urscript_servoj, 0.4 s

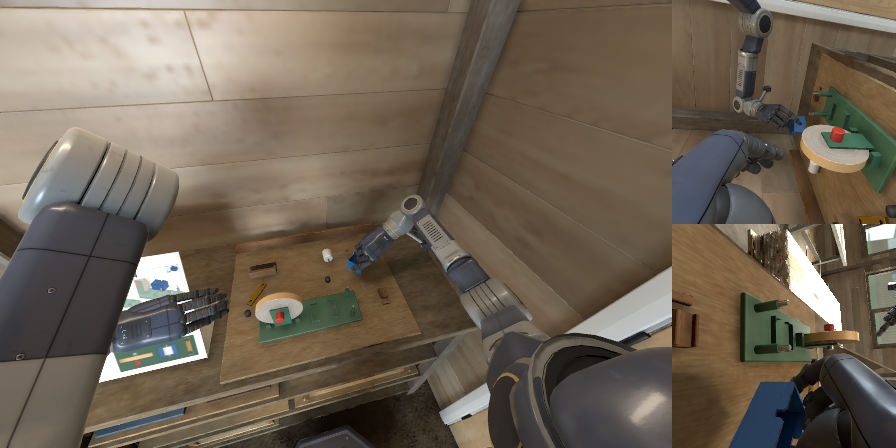R joints 40 57 -55 51 93 -95 -142, 561 -210 935, 42 39 -82, -68 73 0, 42, tips 15 9 124, 16 87 126, 7 45 63, -10 42 56, -22 42 51. L joints -8 113 126 116 102 109 -33, 409 212 1055, 66 -25 -71, 17 97 -19, 96, tips 15 12 123, 21 -106 124, 4 -106 125, -13 -107 122, -28 -104 102. Torso joints 644. Base. Camera 117 -21 1513, 73 -18 -66, -23 -97 0
servoj([0.6910, 0.9986, -0.9665, 0.8906, 1.6179, -1.6660, -2.4722]) # right
rq_move(143) # right
set_thumb([0.015, 0.009, 0.124]) # right
set_index([0.016, 0.087, 0.126]) # right
set_middle([0.007, 0.045, 0.063]) # right
set_ring([-0.010, 0.042, 0.056]) # right
set_little([-0.022, 0.042, 0.051]) # right
servoj([-0.1468, 1.9645, 2.1970, 2.0246, 1.7788, 1.9105, -0.5797]) # left
rq_move(0) # left
set_thumb([0.015, 0.012, 0.123]) # left
set_index([0.021, -0.106, 0.124]) # left
set_middle([0.004, -0.106, 0.125]) # left
set_ring([-0.013, -0.107, 0.122]) # left
set_little([-0.028, -0.104, 0.102]) # left
set_torso([0.644])
set_base([0.000, 0.000, 0.0000])

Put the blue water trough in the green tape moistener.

servoj([0.8366, 0.8152, -0.9894, 1.4255, 1.4869, -1.5175, -1.9153]) # right
rq_move(183) # right
set_thumb([0.017, 0.038, 0.119]) # right
set_index([0.018, 0.056, 0.121]) # right
set_ring([-0.011, 0.042, 0.056]) # right
set_little([-0.021, 0.042, 0.050]) # right
servoj([-0.1465, 1.9628, 2.1988, 2.0230, 1.7809, 1.9092, -0.5792]) # left
set_base([0.000, 0.000, -0.0001])
